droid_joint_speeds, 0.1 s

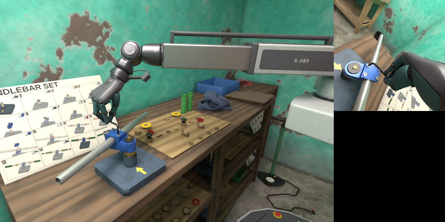R joints -57 91 256 26 -63 -59, 433 724 173, 13 2 -99, -29 96 -2, 0, tips 15 40 122, 24 55 121, 5 54 123, -8 29 64, -17 31 57. Torso joints 687. Base. Camera -169 892 433, 78 -52 -36, -55 -83 2

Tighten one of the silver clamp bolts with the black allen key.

[-0.04, 0.00, -0.052, -0.31, 0.22, 0.63, 1.00, 0.000, 0.000, 0.000, 0.000, 0.000, 0.000, 0.000, 0.000, 0.000, 0.000, 0.000, 0.000, 0.000, 0.000, 0.000, 0.000, 0.000, 0.000, 0.00]
